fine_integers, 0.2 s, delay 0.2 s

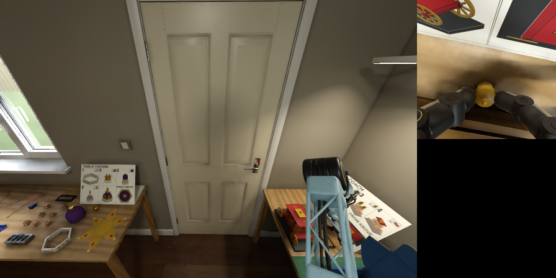R 746 -376 32, -2 -2 -100, -91 -42 3, 21, tips 0 -25 175, 30 122 160, 0 19 177, -30 122 159. Base. Camera 28 226 940, 85 23 -47, 25 -97 0
74641,-37615,3223,26226,-16805,-137,2100,0,-2489,17522,3034,12171,15971,0,1941,17655,-3035,12205,15911,0,0,0

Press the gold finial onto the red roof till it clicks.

74634,-37607,3159,26226,-16805,-143,0,0,189,16332,3034,10895,16947,0,-1963,15637,-3034,10948,16877,11,0,-1
